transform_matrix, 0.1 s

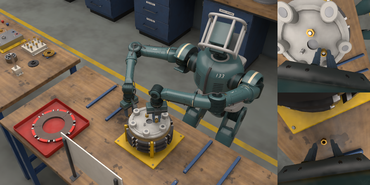R 405 -363 38, -1 0 -100, 99 -16 -1, 44. L 449 -115 184, 1 1 -100, -72 69 0, 18. Base. Camera 1388 624 1490, -54 -50 -68, -66 75 -3
right matrix: 0.163 0.987 -0.007 0.405 0.987 -0.163 -0.002 -0.363 -0.003 -0.007 -1.000 0.038; gripper: 0.044
left matrix: -0.690 -0.724 0.009 0.449 -0.724 0.690 0.007 -0.115 -0.011 -0.002 -1.000 0.184; gripper: 0.018
base: 0.000 0.000 0.000

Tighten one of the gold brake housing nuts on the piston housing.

right matrix: 0.163 0.987 -0.006 0.405 0.987 -0.163 -0.002 -0.363 -0.003 -0.006 -1.000 0.017
left matrix: -0.959 -0.282 0.007 0.449 -0.282 0.959 0.009 -0.115 -0.010 0.007 -1.000 0.182; gripper: 0.000
